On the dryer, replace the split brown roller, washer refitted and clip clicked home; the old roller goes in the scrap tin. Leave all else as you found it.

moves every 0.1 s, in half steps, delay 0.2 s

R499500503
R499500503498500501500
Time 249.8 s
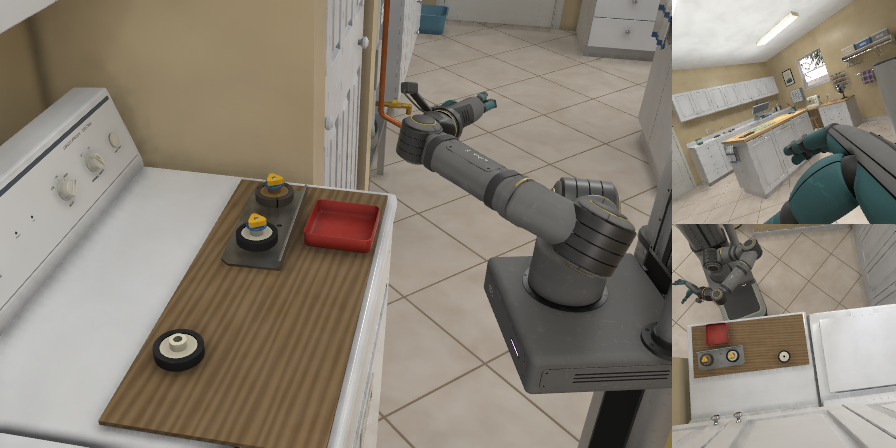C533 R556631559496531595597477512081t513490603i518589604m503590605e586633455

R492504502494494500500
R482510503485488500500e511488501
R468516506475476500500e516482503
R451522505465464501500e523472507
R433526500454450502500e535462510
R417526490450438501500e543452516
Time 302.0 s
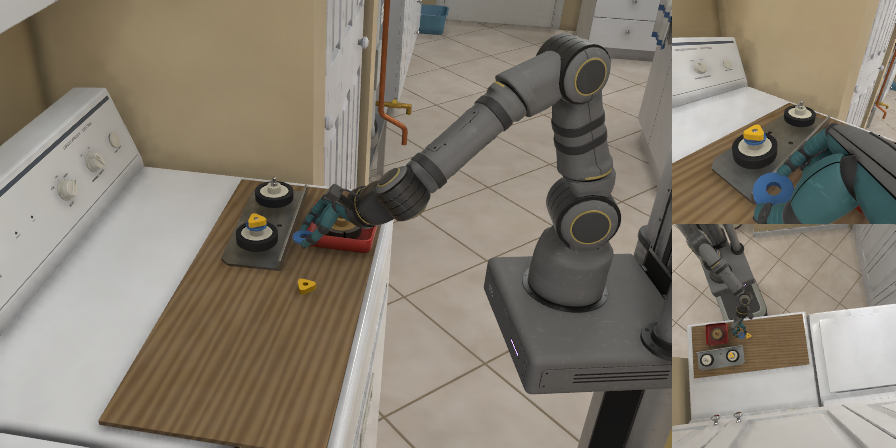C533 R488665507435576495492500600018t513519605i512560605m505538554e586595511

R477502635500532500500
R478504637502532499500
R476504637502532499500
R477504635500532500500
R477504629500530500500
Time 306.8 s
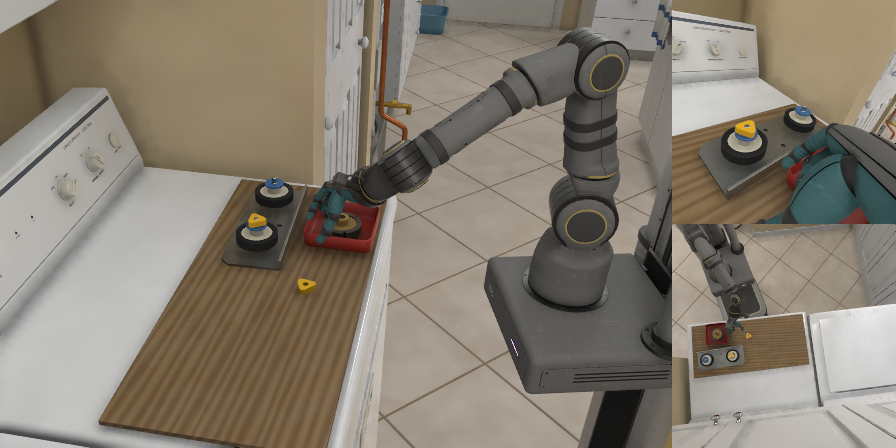C533 R494666505451586486471499596041t513503605i512575605m505537563e593593511

R512532471
hold
hold
hold
R498500501
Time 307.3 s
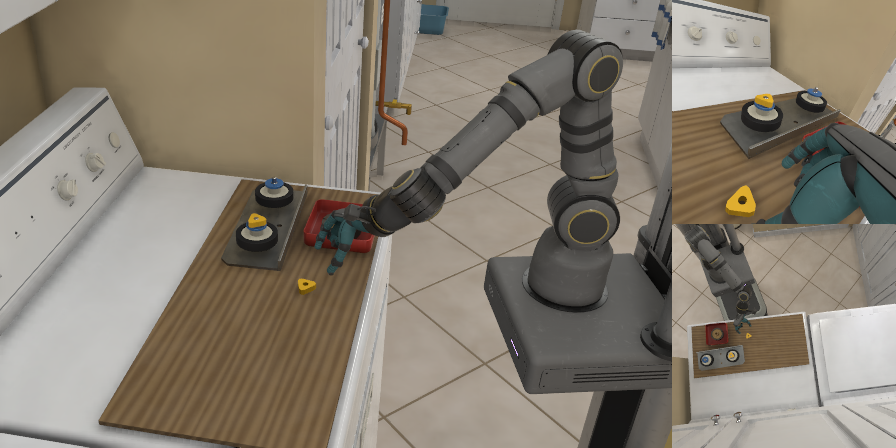C533 R497672498452587485469500595041t513503605i512575605m505537563e590593510

hold
Ri501501500
Rt500497500i502505500m499501509
Rt500492500i505510500m499511528
Rt500489499i505510500m499537540
Rt500490499i506509499m501549533
Rm501541516
Rm501524502
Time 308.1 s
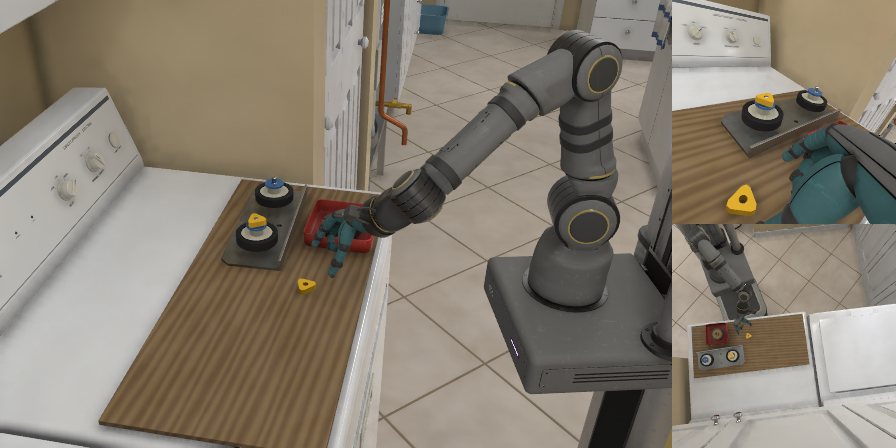C533 R497672498452587485469500595064t513494604i517586605m504555598e590594510

hold
hold
R494502502503496495500t500505501i500495501m500494500
R490506501505492490500t500511501i500489501m500488500
R485510500510486480500t500516501i500487500m500488500
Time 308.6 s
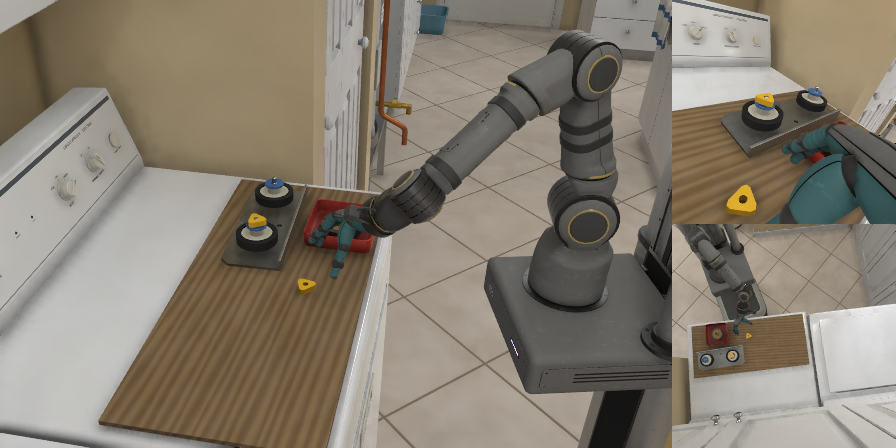C533 R497672498453587485469500595081t513490603i520589605m505589605e590594510

R481514500513480475500t500513500i500489500m500488500
R477516499516478470500t500511500i500490500m500488500
R475518500517476467500t500505500i500497500m500496500
R474518498517476467500t501519498i499490499m500490498
R474518498517476467500t500503500i500497500m500497500
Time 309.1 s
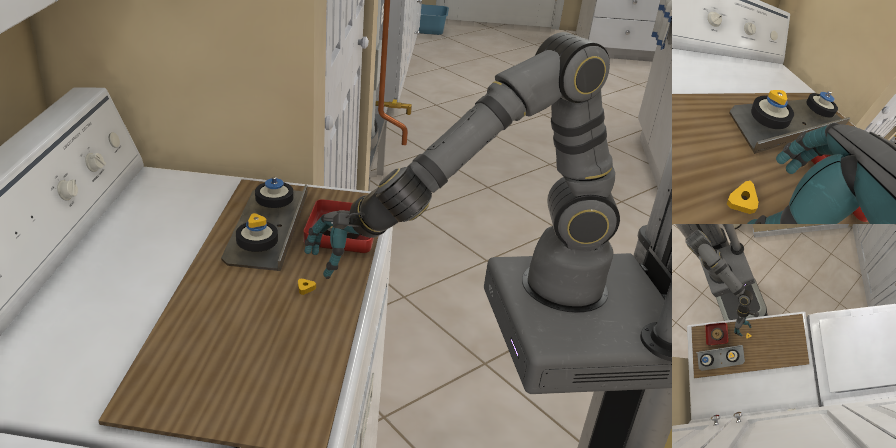C533 R494675498468594488458498591050t513508604i520571606m505570605e583595511

R476518497517476467500t500510499i500495500m500494499
R479518498517476467500t499494500i500501500m500501501
R480520498514480472500
R485524498510484480500i500501500
R489532499
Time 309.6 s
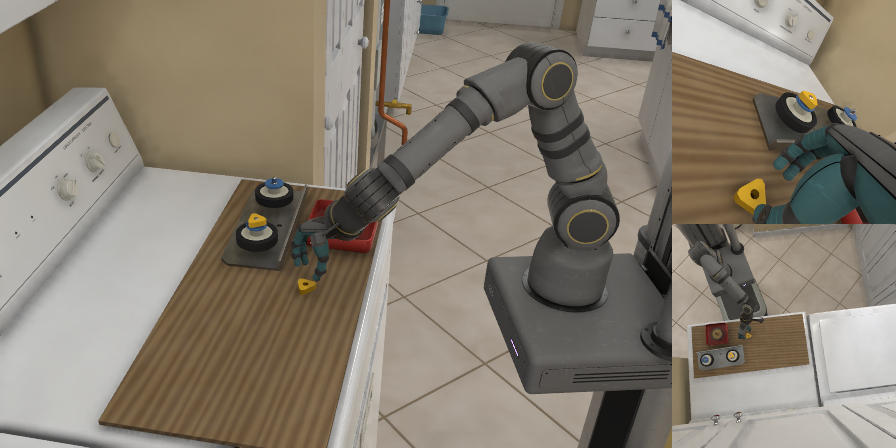C533 R490679497493600496443499582037t513516604i520566605m505565605e572600512

R494536502503496495500
R496530501
hold
hold
hold
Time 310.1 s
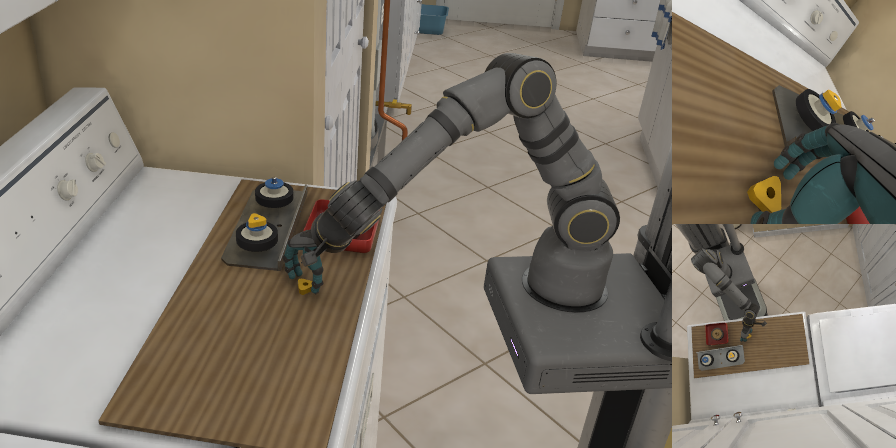C533 R488685497500600500438500579042t512512604i520567605m505566605e568603512

hold
Rt500505501i500495500m500495500
hold
Rt500505500i500495500m500495500
Rt500505500i500495500m500495500
Rt500505500i500495500m500495500
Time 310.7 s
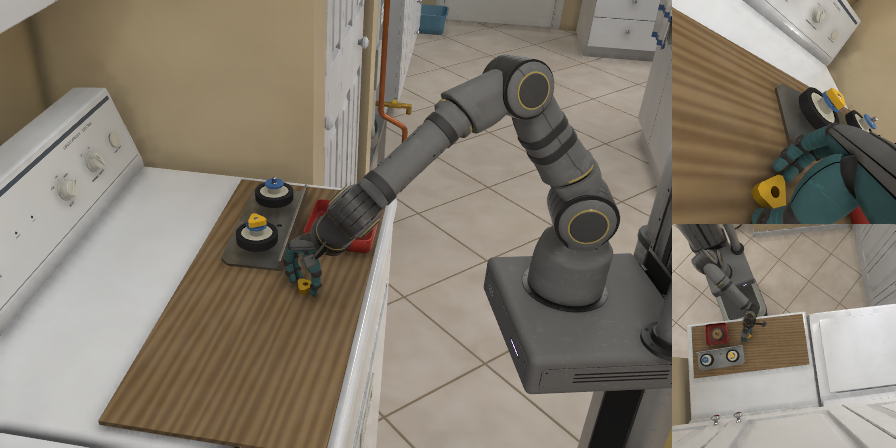C533 R488686497500600500438500579033t512516605i520562605m505562605e568603512

Ri500495500m500495500
Rt500504500i500495500m500495500
Rt500501500i500495500m500499500
Ri500495500
Rt501509498i500497499m500496498
R501500502t502517495i499494498m500492497
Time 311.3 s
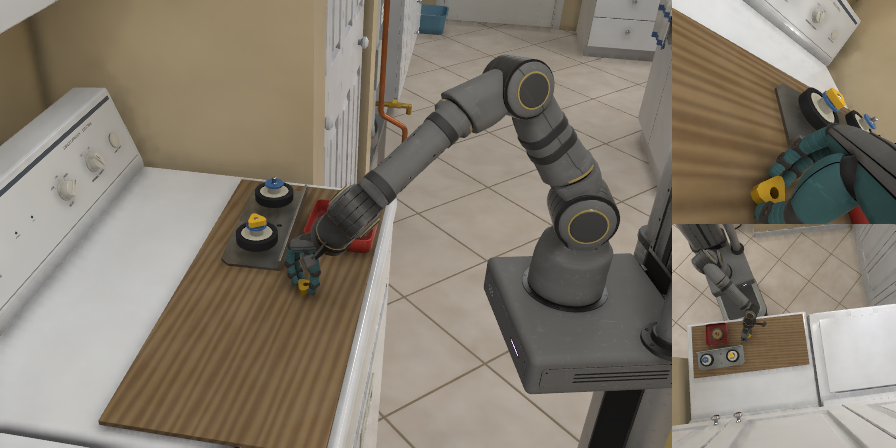C533 R488686497500600500438500579024t512519605i520555606m505557606e568603512

Rt502518495
R501490502i499493498m500492498
R500472500t501515496
R500456500m500491497
R501444502
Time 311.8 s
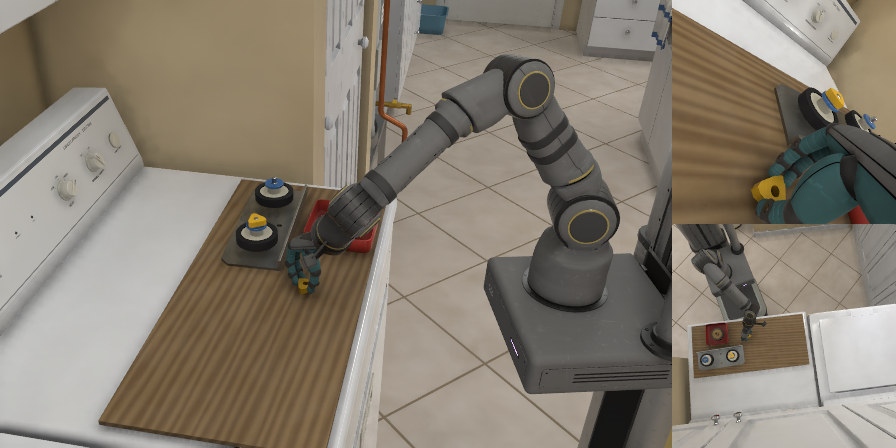C533 R488684497500600500438500579021t513522604i520555605m505556606e568602512

R499440503
R499438504
R497440511
R494444521
R493450538500502500500
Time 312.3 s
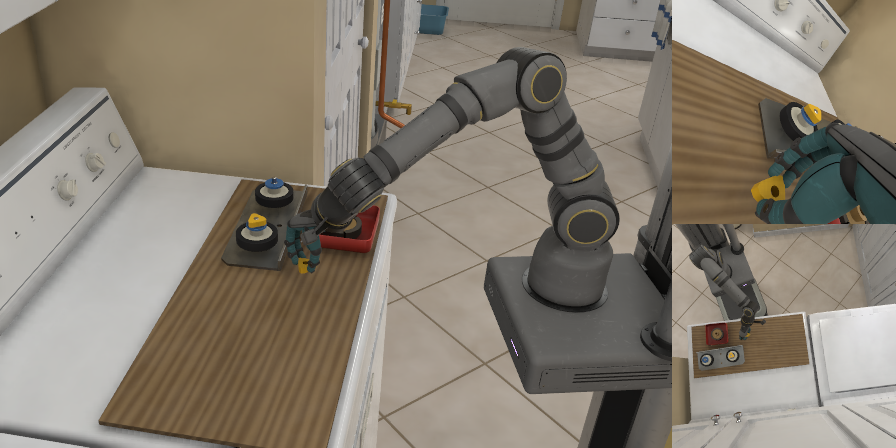C533 R488673498500600500438500579021t513522604i521555605m505556605e573600513

R490456554500508500500
R486466576500514500500
R480476598502520499500
R476484618500524500500
R475492627500524500500
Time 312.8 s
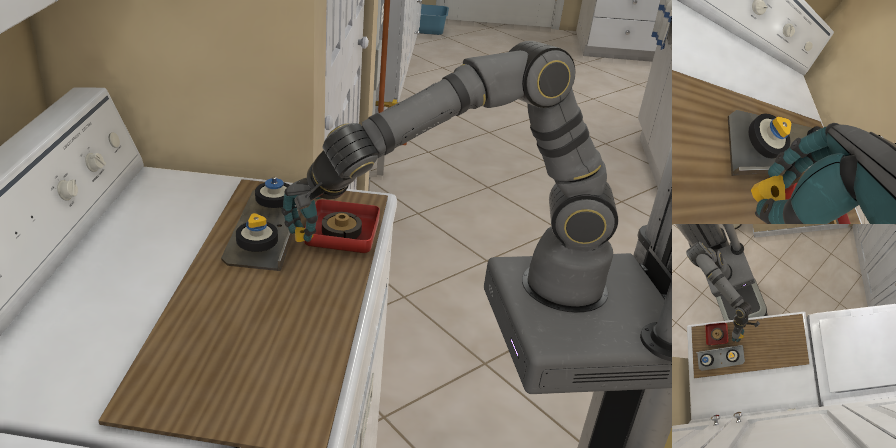C533 R486664510500600500444500583021t513522604i521555605m505556605e575599515

R475494634500524500500
R473496634502524499500
R473496634502524499500
R475498634500524500500
R476498631501522502500
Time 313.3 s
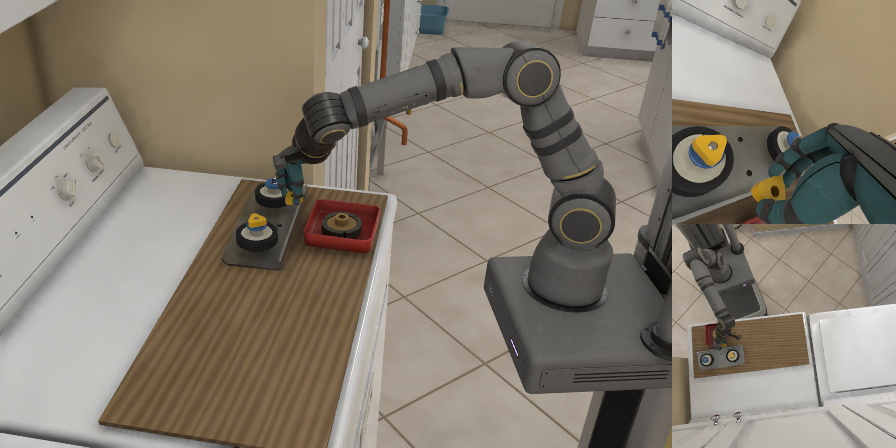C533 R481663536501600500459500591021t513522604i521555605m505556605e571602521

R477498627501522502500t500515496i498493498
R478498612501520502500
R483500587500516500500t501517495i498492497m500491496
R489500558502510499500t501515496i499493498m500492497
R493500532
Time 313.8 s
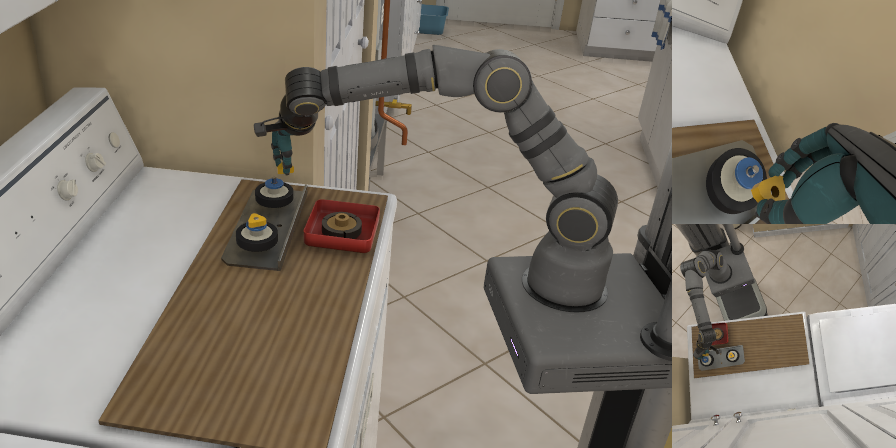C533 R476662562500600499474501596020t513522604i520554605m505556605e564608529

hold
R499498504
R500498500501500502500
hold
hold
